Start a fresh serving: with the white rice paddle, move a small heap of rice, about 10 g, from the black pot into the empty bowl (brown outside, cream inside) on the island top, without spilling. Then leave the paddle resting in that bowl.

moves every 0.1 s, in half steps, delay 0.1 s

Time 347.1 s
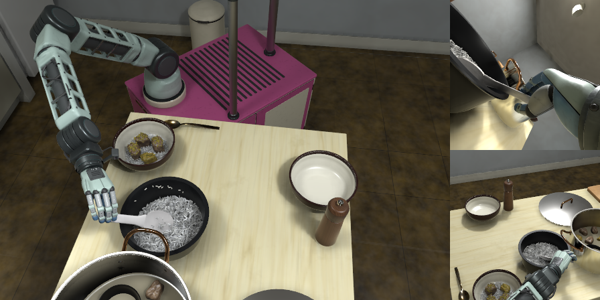C552 R426702358511572431555438444018t513524604i517555605m504555605r490555602l477557592e368671500

hold
hold
hold
hold
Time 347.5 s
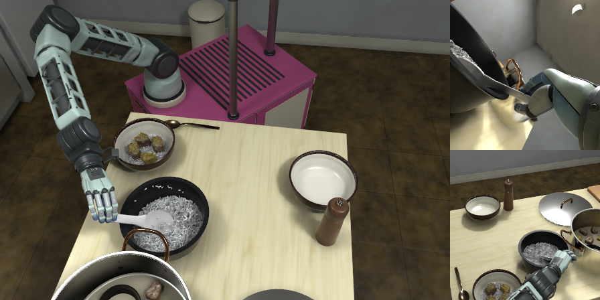C552 R426702358511572431555438444018t513524604i517555605m504555605r490555602l477557592e368671500

hold
hold
hold
hold
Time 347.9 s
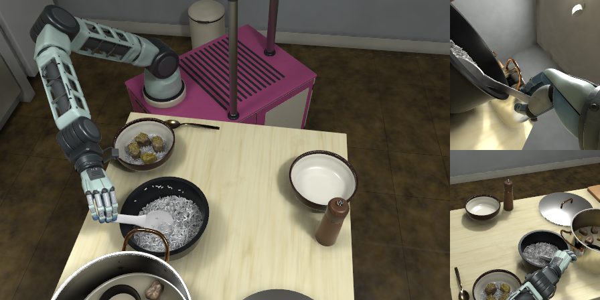C552 R426702358511572431555438444018t513524604i517555605m504555605r490555602l477557592e368671500

hold
hold
hold
hold
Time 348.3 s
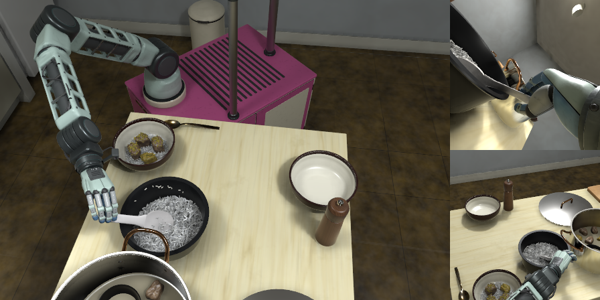C552 R426702358511572431555438444018t513524604i517555605m504555605r490555602l477557592e368671500

hold
hold
hold
hold
